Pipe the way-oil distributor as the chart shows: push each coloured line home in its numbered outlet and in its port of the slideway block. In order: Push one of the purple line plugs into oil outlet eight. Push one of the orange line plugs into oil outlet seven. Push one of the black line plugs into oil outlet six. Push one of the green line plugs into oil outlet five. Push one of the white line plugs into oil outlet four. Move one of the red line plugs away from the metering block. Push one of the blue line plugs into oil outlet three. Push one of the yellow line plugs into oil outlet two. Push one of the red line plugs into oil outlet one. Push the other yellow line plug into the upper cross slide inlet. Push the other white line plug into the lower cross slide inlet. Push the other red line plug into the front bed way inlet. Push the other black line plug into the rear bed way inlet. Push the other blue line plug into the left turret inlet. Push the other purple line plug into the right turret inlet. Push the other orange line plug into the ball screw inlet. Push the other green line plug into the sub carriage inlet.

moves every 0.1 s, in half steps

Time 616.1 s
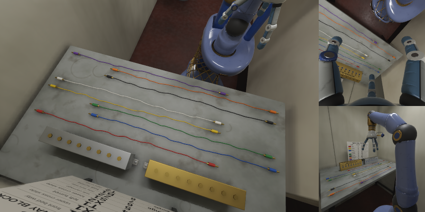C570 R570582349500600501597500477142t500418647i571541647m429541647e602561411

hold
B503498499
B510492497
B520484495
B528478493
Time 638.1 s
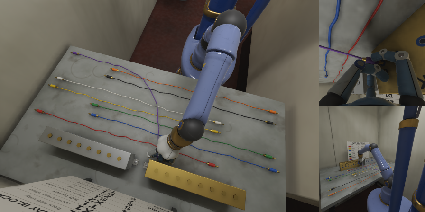C570 R500659254462588472485464408018t500527599i511500629m488502629e553580344

R501498487485496505500
R499498487485496505500
R498498488
R498498488
hold
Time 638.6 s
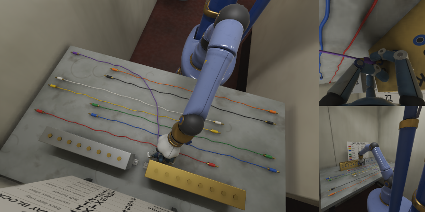C570 R500659252460584463488456411018t500527599i511497628m487501629e554578346

hold
hold
R501498498t500500499i493505498
R504496506
R506496516505500498500
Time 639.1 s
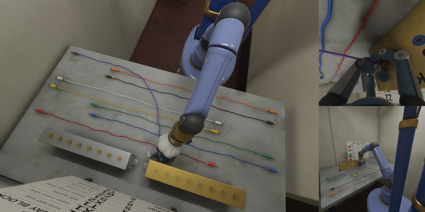C570 R500658253460584463488456411018t500527598i512499630m488502630e555578347

R508496523512504496500t500500501i492502496
R509498525518506494500i491500495m508499495
R509498525518506494500
R507498520515504495500
R505498513510502498500
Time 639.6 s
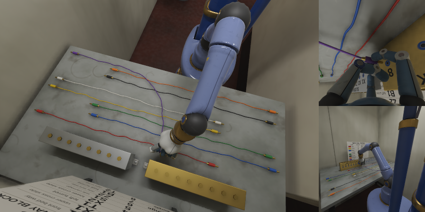C570 R503658260463590476483469407019t500527599i512500630m488503630e555577347

R501500507505502498500
hold
hold
hold
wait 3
R506500518499500497500
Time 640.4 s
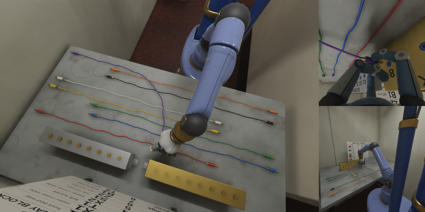C570 R503658260463590478482470406019t500527599i512500630m488503630e555578347

R512500540498498495500
R519496562495496491500
R528496577496496488500
R533496586495496487500
R536498591495494485500
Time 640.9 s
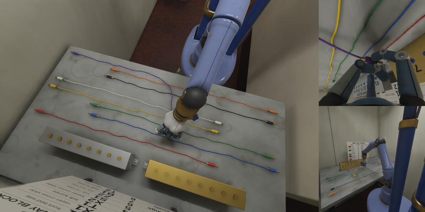C570 R510658280473592472483467407019t500527599i512500630m488503630e557568363

R537498592495494485500
R537498592495496485500
R537496592495496485500
R536500589495494485500
R534514579495494485500
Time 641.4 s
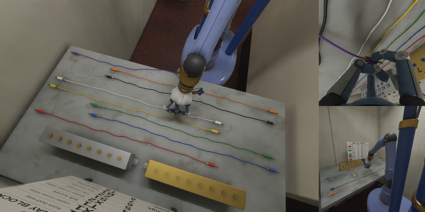C570 R521658304486593466483463408019t500527599i512500630m488503630e564561386

R526528563497496486500
R513536536498496490500
R505536513499498493500
R501524503
hold
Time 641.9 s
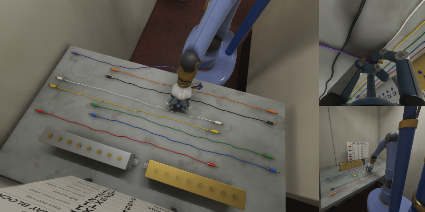C570 R524665310493593463482463409019t500527599i512500630m488503630e565560389

R499500502
hold
hold
R500502500
R500506500500498500500
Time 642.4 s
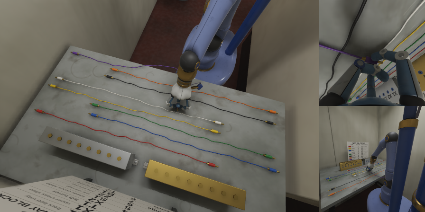C570 R524666311493593464483463409019t500527599i512500630m488503630e565560389

R500510500
R500510500
R500508500
R500508500498500499500
R500506500
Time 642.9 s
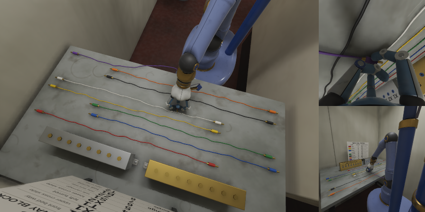C570 R524668311493593463483463409019t500527599i512500630m488503630e564560387

R500506500
R500506500
R500508500
R500498500
Rt500500501
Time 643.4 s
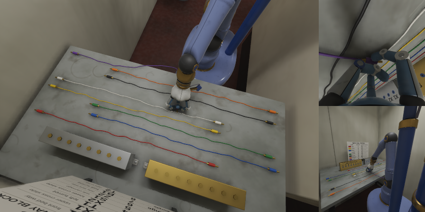C570 R524669310493593463483462409019t500527599i512500629m488503630e564560387

Ri493500496
Rt500501502
R500500500
Rt500500498i492500496
hold
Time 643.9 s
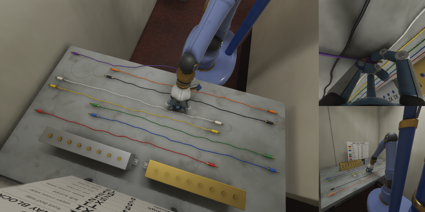C570 R524669310493593463483462409019t500528601i512500629m488503629e564560387

R500498500
R500496500
hold
hold
hold
R500484500t500500501i494500497m506499497
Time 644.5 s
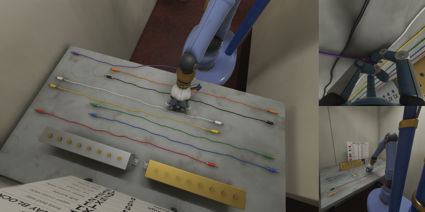C570 R524668310493593463483462409019t500528598i512500629m488503630e564560387

R500466500i498500499m502500499
R498450495t500499500i501500500m499500500
R496446488i501501500m499501500
R496470479502500501500t500498501i502501500m498501500
R496498474t500497501i502502500m498502500
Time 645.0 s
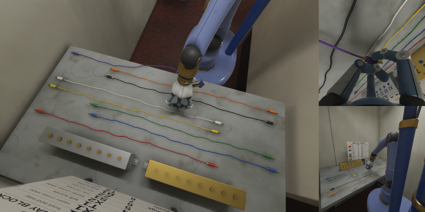C570 R523658308493593463483463409021t500526599i514501630m486504630e566560391

R497508481t500483516i505506501m494505501
Rt500469525i508510502m491508502
Rt500466526i506509502m493507502
Rt500475518i503505502m497504502
Rt500482510i499502501m501501501
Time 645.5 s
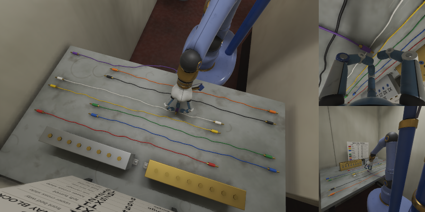C570 R523659306493593464483463409019t500495625i520510632m478511632e565560388

Ri497500501m503499501
Rt500493503i497499500m504499500
Rm503498500
Rt500498501
Rt500499501m501499500
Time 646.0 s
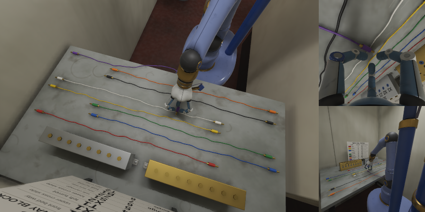C570 R523659306493593464483463409024t500481632i518510632m482510633e565560389

Rt500509507
Rt500515501
Rt500521491
Rt500523486
Rt500521484
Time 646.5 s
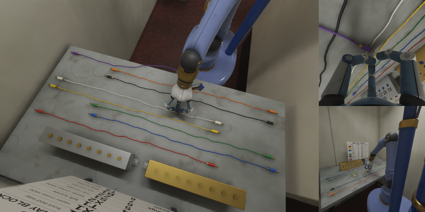C570 R523659306493593464483463409014t500505626i518510632m482510633e565560389

Rt500519482
Rt500517480
Rt500514483
hold
Rt500504495
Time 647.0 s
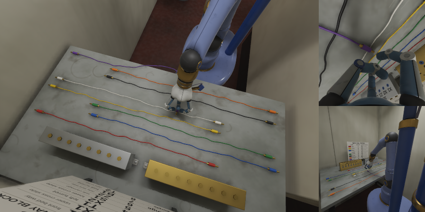C570 R523659306493593464483463409029t500528602i518510632m482510633e565560389

hold
hold
Rt500500499
R502502505501504498500
R503504508501506498500t500500501
R505506509500508500500
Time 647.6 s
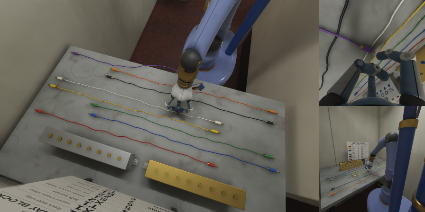C570 R523660307493593464481463409030t500528601i518510632m482510633e565560389

R505506509500508500500
R502506510500508500500t500500498
R502506510500508500500t500499497
R503506508500506500500
R503506508500506500500
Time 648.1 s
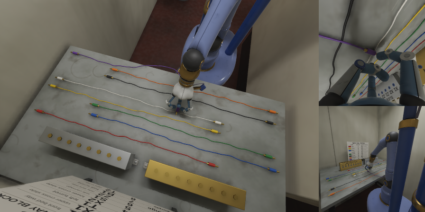C570 R524661309490593464474463411029t500527599i518510632m482510633e566560391

R505506509500508500500
R505506509500508500500t500501501
R503508508500508500500
R501508507500506500500t500501502
R503508508500506500500t500501502
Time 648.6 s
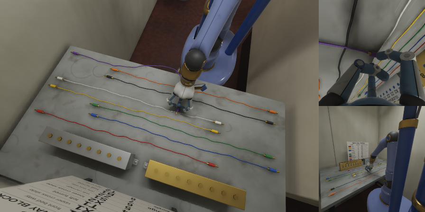C570 R525663311488593465468463413030t500528600i518510632m482510633e567560392

R502508505t500500502
R501510503500502500500t500499498
R501512503
R501510503
R500508500
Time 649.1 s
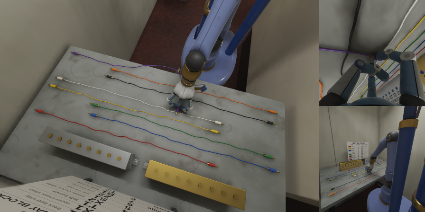C570 R526666312487593465466463414029t500527600i518510632m482510633e567560391

R500506500
R500506500t500500501
R500506500
R500508500t500501502
R500508500t500501502
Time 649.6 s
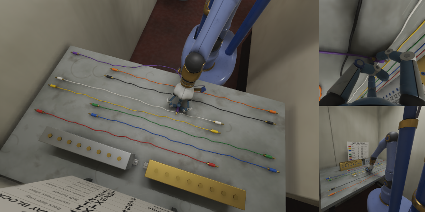C570 R526668312487593465466463414029t500528600i518510632m482510633e566560390

R500506500
R500506500t500500498
R500506500t500499497
R500506500
R500500500
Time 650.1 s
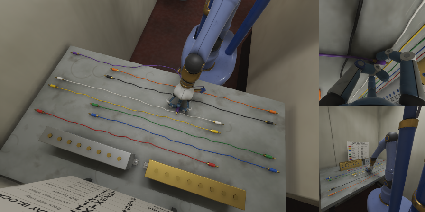C570 R525669312487593465466463414029t500528599i518510632m483510632e566560389

hold
Rt500500501
hold
Rt500501502
Rt500501502
hold
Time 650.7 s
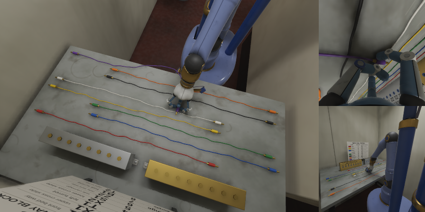C570 R525669312487593465466463414029t500528601i518510632m483510632e566560389

R500498500t500499498
hold
R500498500t500499498
hold
hold
Ri495498501m504498501
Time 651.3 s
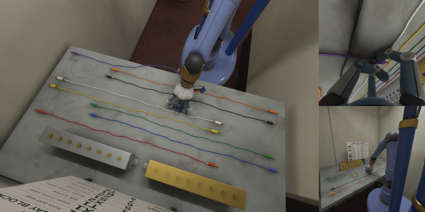C570 R526669312487593465466463414029t500527599i518510632m483510633e566560389

Rt500501502i494497502m506497502
Ri492495496m509495496
Ri491494494m510494493
Rt500500501i490494493m509495493
Rt500499499i489497493
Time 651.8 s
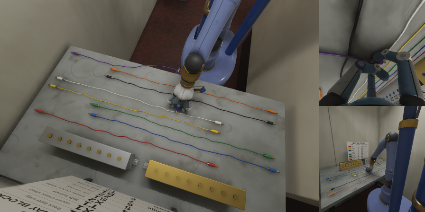C570 R526669312487593465466463414020t500528601i513504631m488504631e566560389

Rt500499498i488499493
Ri489500493
hold
hold
R500480500i490500494
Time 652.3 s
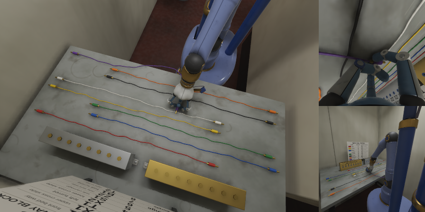C570 R526669312487593465466463414019t500527599i511504630m487504631e566560389

R499460497501500503500
R495442485504498506500
R486434466507498509500
R470450431511498515500
R457474402512496518500
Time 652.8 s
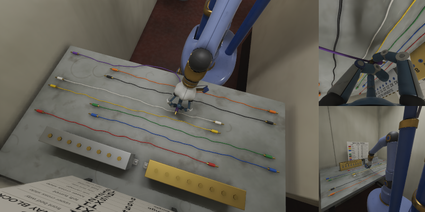C570 R523656307482593468469464412019t500527599i511504630m487504631e566560389

R450490386510496517500
R449496383509496519500
R452502387509496519500
R454506392507496518500
R462510410505498515500
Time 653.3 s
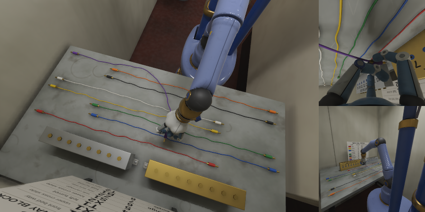C570 R508654275467592479479471407019t500527599i511504630m487504631e555569360

R470514427502498510500
R479516446500498506500
R487516464
R494512482
R499504493
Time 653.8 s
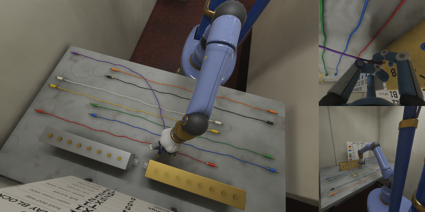C570 R503658262463591480481471406019t500527599i511504630m487504631e552577348

hold
R500500500
hold
hold
hold
R506498490490496502500
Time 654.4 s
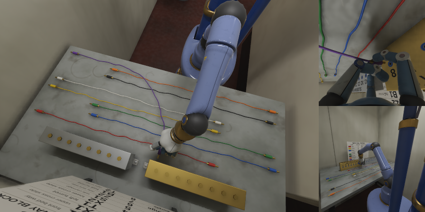C570 R503658261463590479481470406019t500527599i511504630m487504631e552577348

R511496483482494506500
R506498485485496505500
R497502492490496502500
R492504494
R491502496
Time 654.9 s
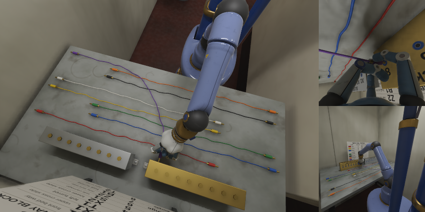C570 R503658258461586468486460409019t500527599i511504630m487504631e553576350

R492502494
R493500495
R498498495
R500498494
R501498492
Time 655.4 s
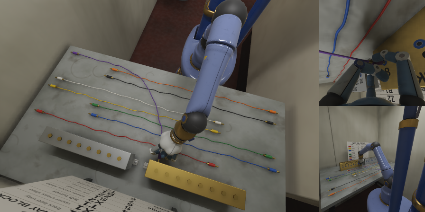C570 R502658257461586468486460409019t500527599i511503629m487503631e552577349

R499498491
R499498491
R499500491
R499500491
R497500492
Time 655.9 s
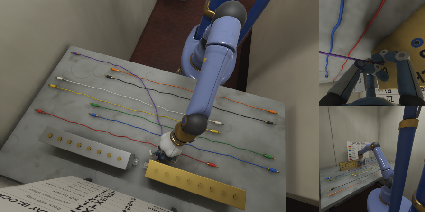C570 R502658255461586468485460409019t500527599i511502629m487502630e552577348

R499500493
hold
hold
hold
Rt500501501i506504501m495503499
Rt500501502i509508507m491509507
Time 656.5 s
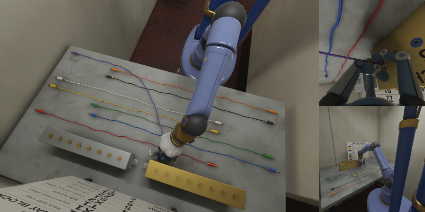C570 R502658255461586468486460410021t500528600i512503629m485502629e552578348

Ri507511506m493512506
Ri507510506m495511506
Rt500499498i499502503m502502503
Ri496497502m505497502
Ri495496502m505496502
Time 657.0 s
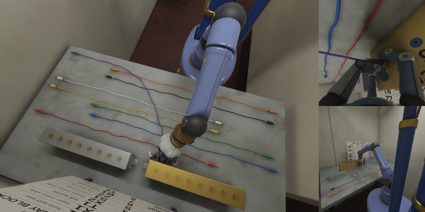C570 R502658254461586468486460409029t500527599i517510636m482510637e552578347

Ri496497502m504497502
Ri498499502m502499502
Rt500500501i500500503m500500503
Ri501500503m499500503
Rt500501502i502501503m498501503
R500498504t500501503i504502505m496502505
R509486521503502499500i504503505m496503505
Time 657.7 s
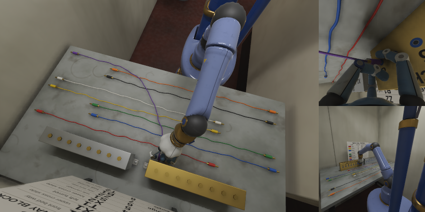C570 R502658255461586468486460409029t500528601i517510642m482510643e552578348

R515476537505502498500i505503505m496502504
R513480531
R506490518503502499500
R502496505
hold
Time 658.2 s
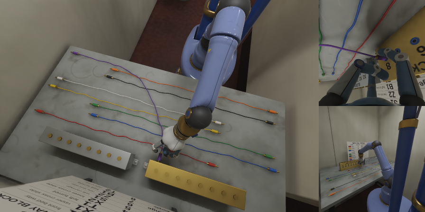C570 R504654261461588471484463409036t500528603i521513647m479512647e554574352

hold
hold
Ri490494500m510495500
Ri484491494m516491494
Ri484490493m516491493
Ri483490490m517490490
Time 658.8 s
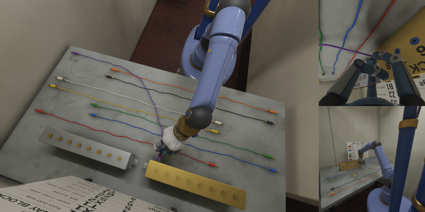C570 R505654261461588471484463409014t500528602i508504642m493504642e554574352

Ri486492492m513492492
Ri486492491m511494494
Ri487494492
Ri489496493
Rt500500499
Rt500500498
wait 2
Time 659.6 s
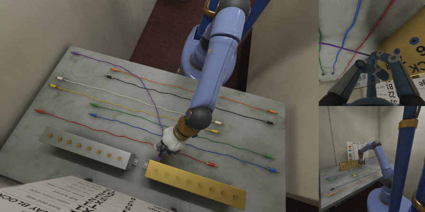C570 R504654260461588471484463409011t500528601i506501642m494501642e554574352

R497500497
R496500490t500500501i489496493
R494500482t500500502i487496492
R495500481i482497489m512499493
R493500480m518501489
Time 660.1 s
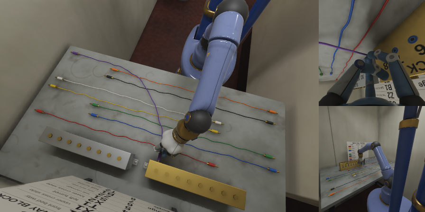C570 R504654258461588472483463408015t500528602i506493639m494493639e553576350

R492500477i484503491m518504490
R492500477t500500499i485505493m518506492
R493500475t500500498i482506492m518507492
R493502475i482507493
R492502477
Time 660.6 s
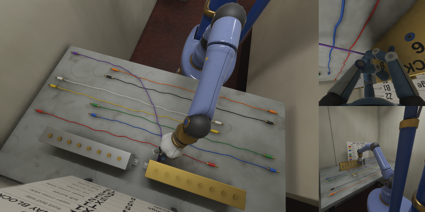C570 R503654255461588472483464408021t500528601i507488637m495488637e552578347

hold
hold
R499502497t500489517i494512495m505509495
R502502510t500468529i501518494m495516495
R504502517t500464527i508522493m489521494
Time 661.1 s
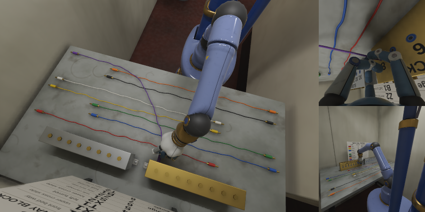C570 R503654256461588472484463408010t500518615i508493635m494493634e552577348

R506498522t500467517i513523493m483522494
R506488522t500475510i511513497m489513497
R506474518t500484505i504504501m496505501
R506462518t500492502i500498504m501499503
R514454523500498500500
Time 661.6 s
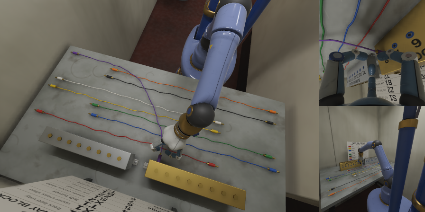C570 R504649261461587471484462409026t500481633i518512631m481511631e554573354

R543450533501486498500t500499500
R574456540500474494500
R598476541500466494500
R613496541501460492500
R619508537501460492500
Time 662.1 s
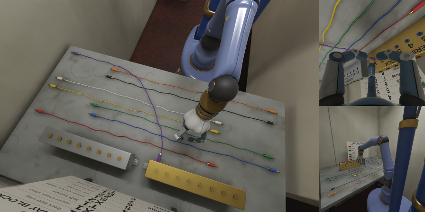C570 R529641271475589461508462408024t500480633i517510633m482510632e561564371

R622512536501460492500
R622512536504458491500
R622512536504458491500
R622512536504458491500
R622512536506460492500
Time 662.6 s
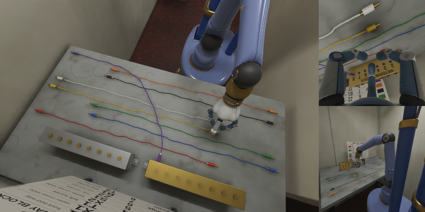C570 R562644281496591458539462416024t500480633i517510633m482510632e568561383

R622512536506460492500
R621512533506458492500
R622512534506458492500
R622512534506458492500
R622512536508460492500
